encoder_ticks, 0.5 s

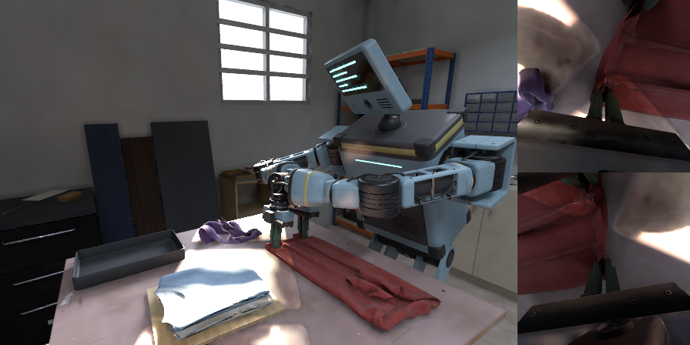R joints 91 45 -77 136 69 -92 87, 359 -140 895, 11 12 -99, 1 -99 -12, 8. L joints 108 -13 -92 68 74 -87 -98, 484 -144 896, 17 3 -98, -1 100 3, 7. Torso joints 424. Base. Camera 976 518 1330, -53 -82 -22, -83 55 -2
3084,2562,1173,3595,2835,1002,3036,8,3282,1900,997,2823,2895,1054,936,7,424,0,0,2048

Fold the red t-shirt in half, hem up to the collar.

3141,2534,1201,3600,2908,967,3070,7,3315,1924,1028,2860,2918,1014,940,0,424,0,0,2048
